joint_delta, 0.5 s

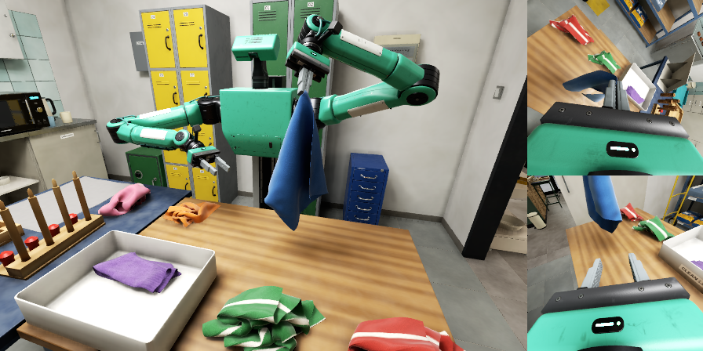R joints 73 56 -87 139 -145 26 39, 450 -29 207, 39 86 -34, 92 -39 8, 50. L joints 122 58 -78 124 84 -94 100, 518 254 476, 71 1 -70, 41 -82 40, 2. Torso joints 596. Base. Camera 1189 341 516, -89 -26 -38, -28 96 0

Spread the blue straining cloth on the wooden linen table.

L500501500500500501500498
